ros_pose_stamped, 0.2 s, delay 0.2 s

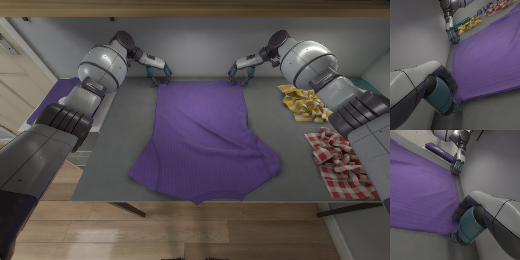R 924 -240 831, 2 8 -100, 32 94 8, 36, tips 21 30 153, 29 86 155, 6 86 155. L 931 187 826, 1 -8 -100, -31 95 -8, 36, tips 21 -30 153, 30 -86 154, 6 -87 155. Base. Head 0 54. Camera 214 0 1366, 58 0 -81, 0 -100 0
right_pose: {position: {x: 0.9244, y: -0.2403, z: 0.8310}, orientation: {x: 0.163, y: 0.986, z: 0.040, w: 0.004}}
right_gripper: {position: 0.0357}
right_thumb: {thumb_x: 0.0212, thumb_y: 0.0299, thumb_z: 0.1531}
right_index: {index_x: 0.0295, index_y: 0.0857, index_z: 0.1548}
right_middle: {middle_x: 0.0060, middle_y: 0.0863, middle_z: 0.1546}
left_pose: {position: {x: 0.9310, y: 0.1866, z: 0.8257}, orientation: {x: 0.155, y: -0.987, z: 0.040, w: 0.001}}
left_gripper: {position: 0.0361}
left_thumb: {thumb_x: 0.0214, thumb_y: -0.0297, thumb_z: 0.1529}
left_index: {index_x: 0.0295, index_y: -0.0859, index_z: 0.1542}
left_middle: {middle_x: 0.0060, middle_y: -0.0865, middle_z: 0.1546}
base: {forward: 0.0000, left: 0.0000, turn_left: 0.000}
head: {pan: 0.000, tilt: 0.948}

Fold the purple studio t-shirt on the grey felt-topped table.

right_pose: {position: {x: 0.9242, y: -0.2403, z: 0.8223}, orientation: {x: 0.162, y: 0.986, z: 0.040, w: 0.004}}
right_gripper: {position: 0.0353}
right_thumb: {thumb_x: 0.0213, thumb_y: 0.0299, thumb_z: 0.1532}
right_index: {index_x: 0.0295, index_y: 0.0849, index_z: 0.1544}
right_middle: {middle_x: 0.0060, middle_y: 0.0860, middle_z: 0.1542}
left_pose: {position: {x: 0.9309, y: 0.1871, z: 0.8156}, orientation: {x: 0.155, y: -0.987, z: 0.040, w: 0.000}}
left_gripper: {position: 0.0360}
left_index: {index_x: 0.0295, index_y: -0.0867, index_z: 0.1542}
left_middle: {middle_x: 0.0062, middle_y: -0.0868, middle_z: 0.1544}
base: {forward: -0.0001, left: 0.0000, turn_left: 0.000}
head: {pan: 0.000, tilt: 0.947}
